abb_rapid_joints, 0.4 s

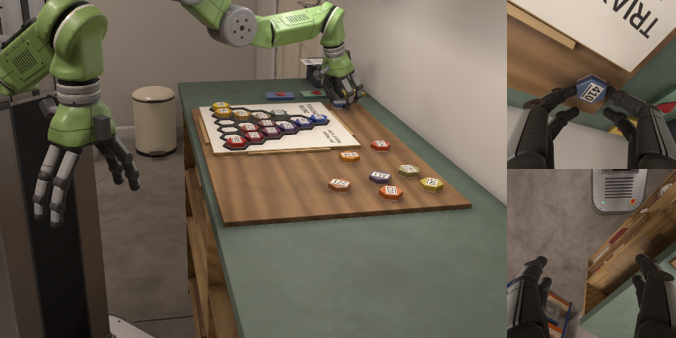R joints 8 -38 75 80 110 160 12, 392 -237 147, 0 0 -100, 0 100 0, 126, tips 18 -74 147, 18 74 147, -18 74 147, -18 -74 147. L joints 70 33 4 57 152 89 69, 282 779 35, 8 33 -94, -97 26 0, 40, tips 18 27 147, 18 -28 147, -18 -27 146, -18 27 146. Torso joints 792. Base. Camera 1070 -756 554, -54 74 -40, 81 59 2
T_ROB_R: MoveAbsJ [7.6,-38.2,75.1,80.0,109.8,159.6,12.2], vmax, fine, tool0;
T_ROB_R: g_MoveTo 126.1;
T_ROB_R: Set_thumb [18.4,-73.8,146.7];
T_ROB_R: Set_index [18.4,73.6,146.7];
T_ROB_R: Set_middle [-18.4,73.6,146.7];
T_ROB_R: Set_ring [-18.4,-73.6,146.7];
T_ROB_L: MoveAbsJ [70.1,33.1,4.3,57.0,152.0,88.8,69.1], vmax, fine, tool0;
T_ROB_L: g_MoveTo 39.5;
T_ROB_L: Set_thumb [18.4,27.3,147.1];
T_ROB_L: Set_index [18.4,-28.2,146.9];
T_ROB_L: Set_middle [-18.4,-26.9,146.4];
T_ROB_L: Set_ring [-18.4,26.8,146.4];
Set_torso [792.0];
Set_base [0.0,0.0,0.0];

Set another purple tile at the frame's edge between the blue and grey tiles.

T_ROB_R: MoveAbsJ [7.6,-38.3,75.1,80.1,109.8,159.6,12.2], vmax, fine, tool0;
T_ROB_L: MoveAbsJ [70.7,27.1,10.0,65.1,150.9,98.6,56.9], vmax, fine, tool0;
T_ROB_L: g_MoveTo 23.8;
T_ROB_L: Set_thumb [18.4,22.1,145.5];
T_ROB_L: Set_index [18.4,-22.0,145.5];
T_ROB_L: Set_middle [-18.4,-23.1,145.8];
T_ROB_L: Set_ring [-18.4,22.9,145.7];
Set_base [0.1,0.0,0.0];
